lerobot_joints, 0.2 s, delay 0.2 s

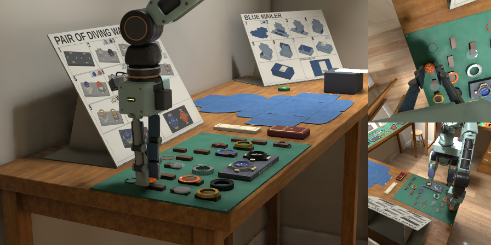R joints -33 58 -22 71 23 55 12, 608 211 35, 0 0 -100, -9 -100 0, 30. Torso joints 435. Base. Camera 89 1231 399, 39 -89 -23, -92 -39 -2
{"j1.pos": -32.6, "j2.pos": 57.9, "j3.pos": -22.1, "j4.pos": 71.5, "j5.pos": 22.7, "j6.pos": 55.0, "j7.pos": 11.9, "grip.pos": 22, "t1.pos": 435.3, "forward.pos": 0.0, "left.pos": 0.0, "turn_left.pos": 0.0}

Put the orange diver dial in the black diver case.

{"j1.pos": -31.0, "j2.pos": 48.5, "j3.pos": -22.3, "j4.pos": 86.1, "j5.pos": 21.6, "j6.pos": 50.0, "j7.pos": 6.4, "grip.pos": 19, "t1.pos": 435.3, "forward.pos": -0.1, "left.pos": 0.0, "turn_left.pos": 0.0}
